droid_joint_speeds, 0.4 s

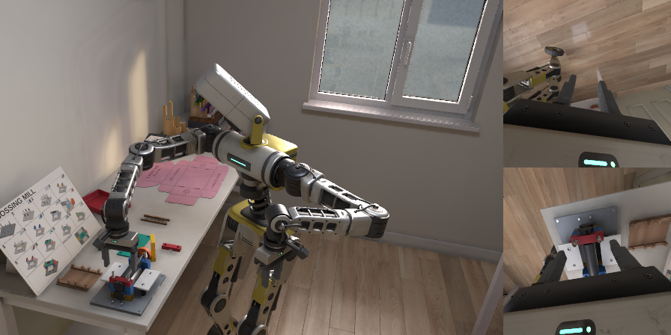R joints 90 9 -101 55 96 -80 12, 564 -60 145, 1 1 -100, 55 -84 0, 82. L joints 76 87 -67 121 95 -97 -55, 330 370 229, 0 -2 -100, 100 0 0, 40. Torso joints 444. Base. Camera 1121 989 1072, -66 -61 -44, -70 72 6

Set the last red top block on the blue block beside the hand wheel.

[0.10, 0.38, 0.02, 0.76, -0.05, -0.02, -0.70, 0.18, 0.01, 0.00, 0.01, 0.00, 0.01, -0.01, 0.00, 0.63, -0.003, 0.000, 0.000, 0.000]
